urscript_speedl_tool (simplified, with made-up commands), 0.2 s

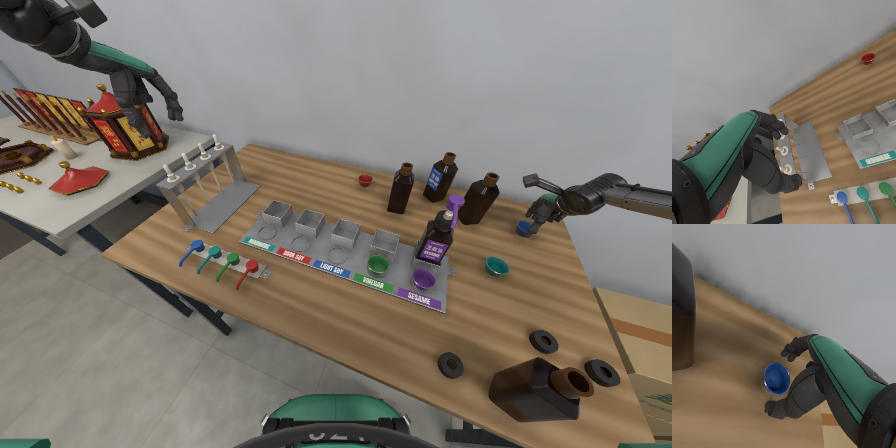R 568 478 443, 0 100 1, 59 -1 81, 74, tips 15 3 124, 23 91 125, 6 92 125, -10 40 66, -22 39 60. L -349 188 450, 0 100 -1, -20 -1 -98, 66, tips 15 -6 124, 24 -87 126, 6 -87 126, -10 -41 66, -22 -39 60. Base. Head 0 41. Camera 518, 0 73 68, 100 0 0

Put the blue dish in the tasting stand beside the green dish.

right: speedl(in_tool([0.000, -0.002, 0.064, 0.03, 0.04, 0.00]), a=5)
right: rq_move(58)
right: set_thumb([0.000, 0.000, 0.000])
right: set_index([0.000, 0.000, 0.000])
right: set_middle([0.000, 0.000, 0.000])
right: set_ring([0.000, 0.000, 0.000])
right: set_little([0.000, 0.000, 0.000])
left: speedl(in_tool([0.000, 0.000, 0.000, 0.00, 0.00, 0.00]), a=5)
left: rq_move(80)
left: set_thumb([0.000, 0.000, 0.000])
left: set_index([0.000, 0.000, 0.000])
left: set_middle([0.000, 0.000, 0.000])
left: set_ring([0.000, 0.000, 0.000])
left: set_little([0.000, 0.000, 0.000])
set_base([0.000, 0.000, 0.00])
set_head([0.00, 0.00])
